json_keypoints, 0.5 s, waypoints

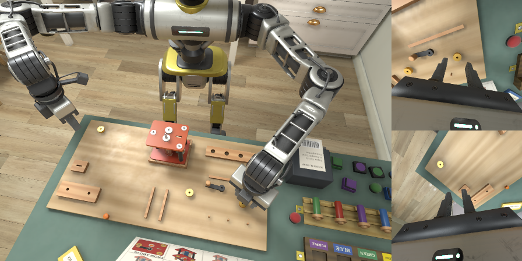R 402 -322 185, 0 0 -100, 64 77 0, 24. L 555 189 76, 0 0 -100, 61 79 0, 43. Base. Camera 758 60 742, -53 -4 -84, -7 100 0
{"right": {"points": [401.6, -321.7, 304.6, 387.6, -338.7, 184.6, 415.9, -305.0, 184.6]}, "left": {"points": [555.6, 189.2, 196.0, 574.7, 213.8, 75.9, 536.1, 164.1, 76.0]}, "base": [0.0, 0.0, 0.000]}

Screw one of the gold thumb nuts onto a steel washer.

{"right": {"points": [401.9, -321.2, 304.7, 387.8, -338.1, 184.7, 416.1, -304.5, 184.7]}, "left": {"points": [557.7, 190.3, 176.0, 575.4, 216.1, 56.0, 539.5, 164.4, 56.1]}, "base": [-0.1, 0.0, 0.000]}
